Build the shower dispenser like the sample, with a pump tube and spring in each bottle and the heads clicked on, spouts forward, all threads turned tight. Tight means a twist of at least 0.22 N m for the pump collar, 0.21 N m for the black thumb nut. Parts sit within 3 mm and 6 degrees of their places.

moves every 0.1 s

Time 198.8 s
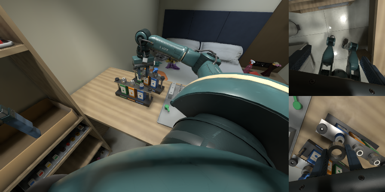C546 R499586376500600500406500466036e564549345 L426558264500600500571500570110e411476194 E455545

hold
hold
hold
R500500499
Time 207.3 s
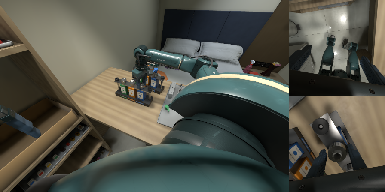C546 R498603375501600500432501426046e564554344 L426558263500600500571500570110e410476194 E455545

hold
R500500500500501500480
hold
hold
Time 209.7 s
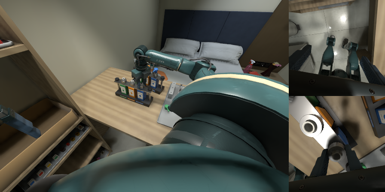C546 R497603375502600500577499563036e564557344 L426558263500600500571500570110e410476194 E455545

R500501500499553499500
R500501500499553499500
R500501500500554499500
R500501500500554499500
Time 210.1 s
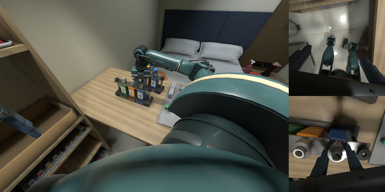C546 R497603375502600500598498481036e563558344 L426558263500600500571500570110e410476194 E455545

R500501500500555499500
R501501500499554499500e501499500
R501501500499553500500
R501501500499553499500
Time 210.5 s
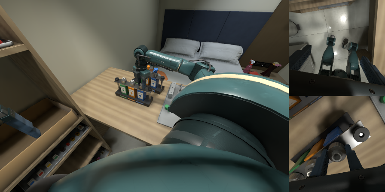C546 R498603375501600500555499417036e564558344 L426558263500600500571500570110e410476194 E455545

R500501500499555499500
R500501499499542499500
R500501499499521499500
hold
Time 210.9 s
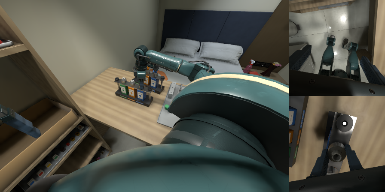C546 R497603375501600500500500400036e563560343 L426558263500600500571500570110e410476194 E455545

hold
R501501500499500500510
hold
R500500500
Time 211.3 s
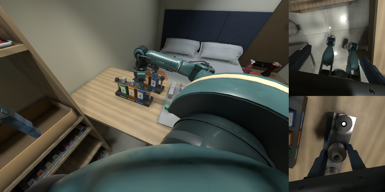C546 R498603375501600499499499400047e564560343 L426558263500600500571500570110e410476194 E455545

hold
R499499500500496500500
R500500500500478500500
R500500500500459500500
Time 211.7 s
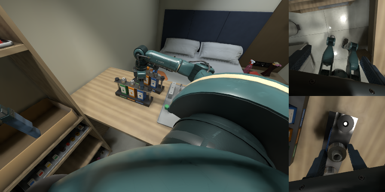C546 R497603375501600499513499401046e563559343 L426558263500600500571500570110e410476194 E455545

R500500500500449501500
R500500500500447501500
R500500500501448501500
R500500500501447500500
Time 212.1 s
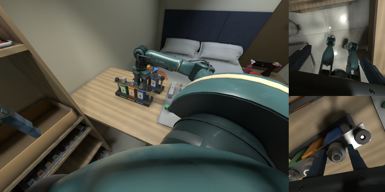C546 R497603375501600499577498437046e563558344 L426558263500600500571500570110e410476194 E455545

R500500500500447500500
R500499500500447500500
R500500500500447501500
R500500500500447501500
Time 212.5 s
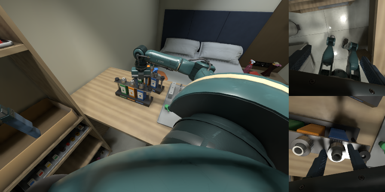C546 R497603375502600500600498509046e564557344 L426558263500600500571500570110e410476194 E455545

R500500501500447501500
R500499501500447501500
R500500500500447500500
R500500500501451500500
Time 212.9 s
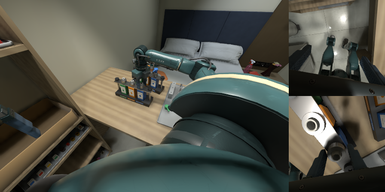C546 R498603375502600500564499576046e564557344 L426558263500600500571500570110e410476194 E455545

R500500500500469501500
R500500500500488501500
R500500500500498500500
hold
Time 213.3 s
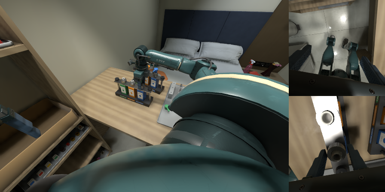C546 R497603375501600500540499591046e564556344 L426558263500600500571500570110e410476194 E455545

R500500500500500500480
R500500500500500500500
hold
hold
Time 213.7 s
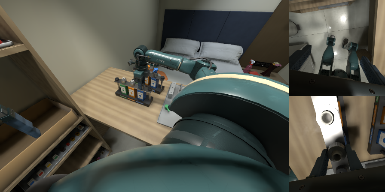C546 R497603375502600500541499591037e564556344 L426558263500600500571500570110e410476194 E455545

R500500500500504500500
R500500500500520500500
R500500500500536500500
R500500500500545500500
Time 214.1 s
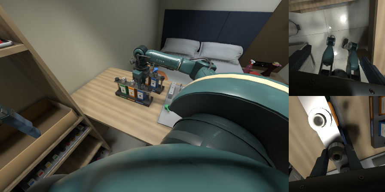C546 R497603375501600500564499577037e564557344 L426558263500600500571500570110e410476194 E455545

R500500500499547500500
R500500500499547500500
R500501500500547500500
R501501500500547500500
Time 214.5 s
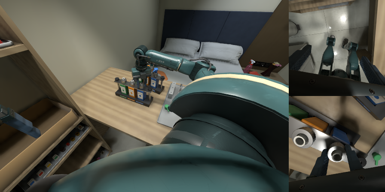C546 R498603375501600500598499519037e564558344 L426558263500600500571500570110e410476194 E455545

R501501500499547500500
R501501500499547500500
R501501500500544500500
R501500500500528500500
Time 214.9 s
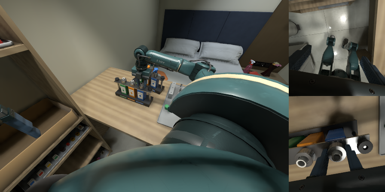C546 R498603375501600500589499454037e564558343 L426558263500600500571500570110e410476194 E455545

hold
hold
hold
R500500500500502500510
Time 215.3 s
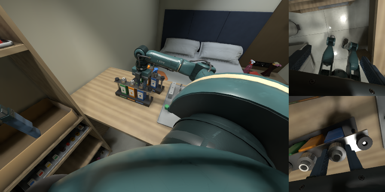C546 R498603375501600500584500447037e564559343 L426558263500600500571500570110e410476194 E455545

hold
hold
R500500500
R500498500
R500493500
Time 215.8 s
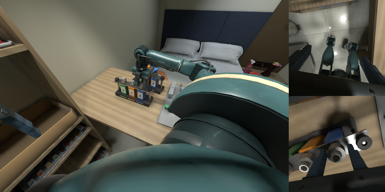C546 R498603375501600500584500445047e564559343 L426558263500600500571500570110e410476194 E455545

R502483500
R506472500500502500500
R517470501500505500500
R533477502500507500500
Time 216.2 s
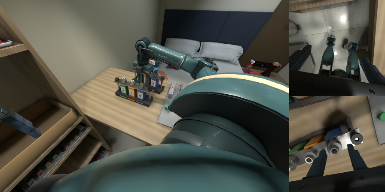C546 R501593375501600500582500442047e567555343 L426558263500600500571500570110e411476194 E455545

R544490502499509500500
R549501502499511500500
R549508503500512500500
R548512503500513500500
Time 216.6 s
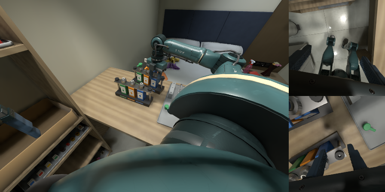C546 R521592376500600500572500430047e583545336 L426558263500600500571500570110e410476194 E455545

R548516502500513500500
R547518502500513500500
R546519503500513500500e518473479
R546521503500513500500
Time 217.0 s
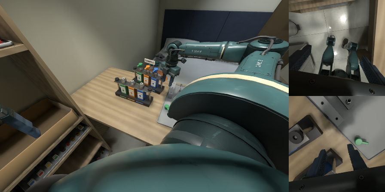C546 R541599376500600500557500418047e594531326 L426558263500600500571500570110e410476194 E455545

R545522503500512500500
R544524502500510500500
R541524502500508500500
R536523502500507500500
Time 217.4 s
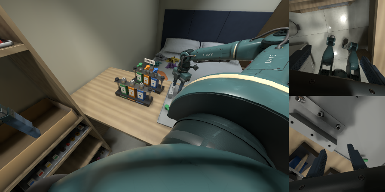C546 R558608377500600500545500410047e597524320 L426557263500600500571500570110e410476194 E455545

R525520502
R514515500500502500500
R505510500
hold
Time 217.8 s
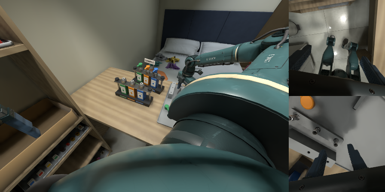C546 R567615377499600500540500408047e597524320 L426557263500600500571500570110e410476194 E455545

R500501500
hold
hold
R499507501500500499481
R499515501
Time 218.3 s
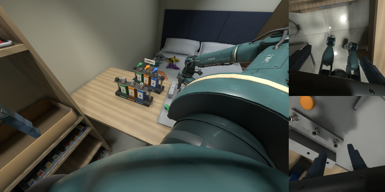C546 R567617378500600500540500408046e597524321 L426557264500600500571500570110e410476194 E455545

R499519501
R499517501
R500513500
R500509499
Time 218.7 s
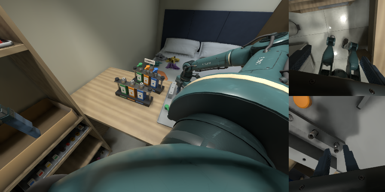C546 R567624378500600500540500408028e595528323 L426557263500600500571500570110e410476194 E455545

R500505500
hold
hold
hold
R500500500500500500482
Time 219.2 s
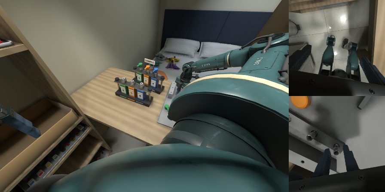C546 R567625378500600500540500408028e595528323 L426557263500600500571500570110e410476194 E455545

hold
hold
hold
R500500500500500500497
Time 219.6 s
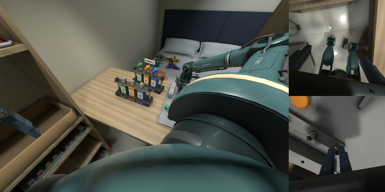C546 R567625378500600500540500408011e595528323 L426557263500600500571500570110e410476194 E455545

hold
R500497500
R500492500
R497483500500498500500
R492471499500495500500
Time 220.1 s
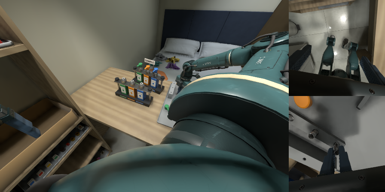C546 R567622378500600500541500409011e596527322 L426557263500600500571500570110e410476194 E455545

R481464499500488500500
R468464498500480500500e502501498
R460469498500473500500
R456471498500468500500
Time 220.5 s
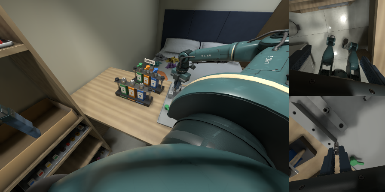C546 R557609377500600500559500419011e596526322 L426558264500600500571500570110e410476195 E455545

R456473497500465500500
R458475498501465500500
R459477498501465500500
R458477498500465500500
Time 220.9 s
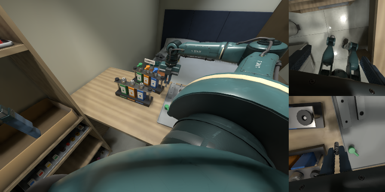C546 R536596377501600501594500465011e592534328 L426558263500600500571500570110e410476194 E455545

R457477497500465501500
R456477498500464501500
R455477498500466500500
R452477498500468500500
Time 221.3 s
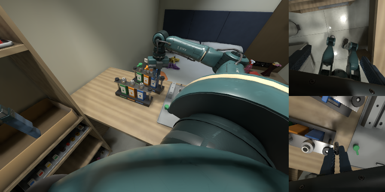C546 R517586376500600500599500516011e580547338 L426558263500600500571500570110e410476194 E455545

R454480497500472500500
R458484497501478500500e460505518
R468491498501487500500e473495512
R481499499500494500500e486495506
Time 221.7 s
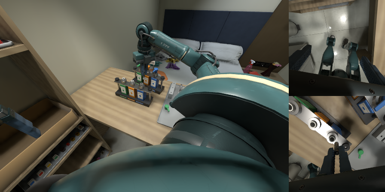C546 R501580375500600501589499545011e563550345 L426558263500600500571500570110e410476194 E455545

R492504500
R497503500500500501500
hold
hold
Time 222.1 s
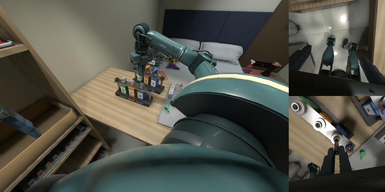C546 R498580375500600500588500548011e562550346 L426558263500600500571500570110e410476194 E455545

R501506500498500499500e498499501
R500513499496500497500e498498501
R500517499496500498500e498499501
R500518500498501499500e502502499
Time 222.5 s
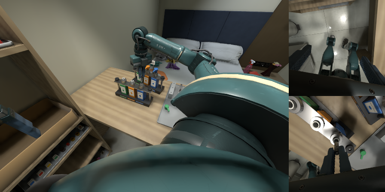C546 R498585375502600496588500548011e561550346 L426558263500600500571500570110e410476194 E455545

R501517500
R500514500500500500500
R500513500
R500513500
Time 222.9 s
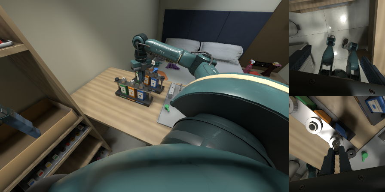C546 R498591375503600495588500548011e562551346 L426558263500600500571500570110e410476194 E455545

R500513500
R500513500
R500508500
hold
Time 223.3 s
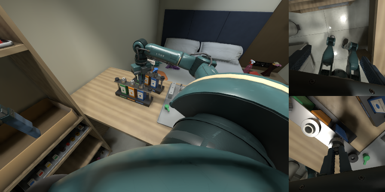C546 R498596375503600495588500548011e563552345 L426558263500600500571500570110e410476194 E455545

hold
R500500500500500500517
hold
hold
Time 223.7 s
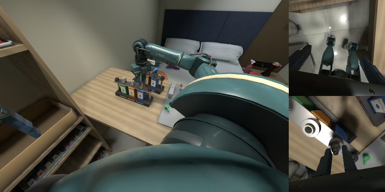C546 R498596375503600495588500548027e563552345 L426558263500600500571500570110e410476194 E455545

hold
R500498500
R500493500
R507487502
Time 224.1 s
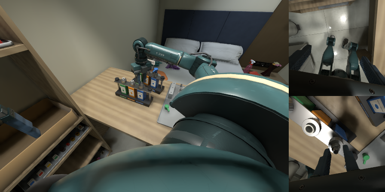C546 R498594375503600495588500548028e563552345 L426558263500600500571500570110e410476194 E455545

R519482505500501500500
R532485508
R542495510501502500500
R548505511501502501500
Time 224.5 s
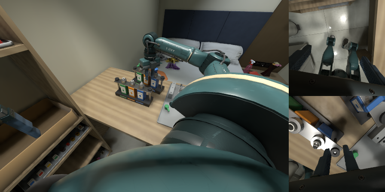C546 R510590378503600496589500546028e572548342 L426558263500600500571500570110e410476194 E455545

R549511512501502501500
R548513512501502500500
R548515512501503500500
R548516512501503501500
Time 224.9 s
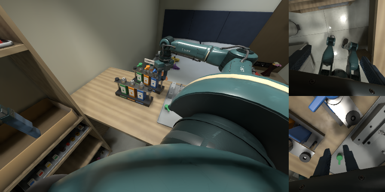C546 R533596383501600497591500542028e585542334 L426558263500600500571500570110e410476194 E455545

R547517512501502501500
R546518511501502500500
R546519511501503500500
R546521511501503500500
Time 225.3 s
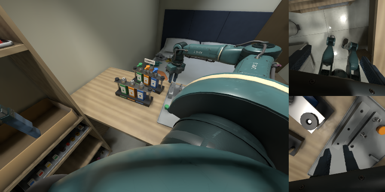C546 R551602387501600498592500540028e592535328 L426558263500600500571500570110e410476194 E455545

R546522512502502500500
R542521511
R537520509501501500500
R527518506
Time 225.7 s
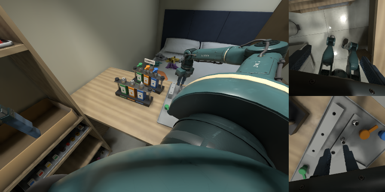C546 R570612391500600500593500538028e594533325 L426558263500600500571500570110e410476194 E455545

R515515504
R505510501
hold
hold
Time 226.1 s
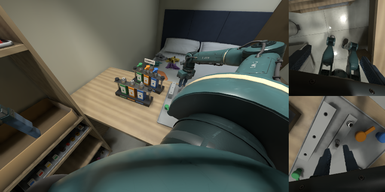C546 R573616392500600500593500538028e594534326 L426558263500600500571500570110e410476194 E455545

hold
R500507500
R501515500
R501519500
R501517500
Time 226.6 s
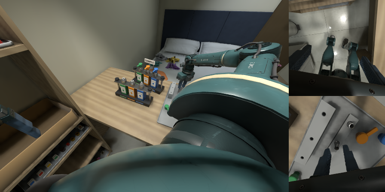C546 R573620392500600500593500538028e593535327 L426558263500600500571500570110e410476194 E455545

R501514500500501500500
R500509500
R499505500
hold
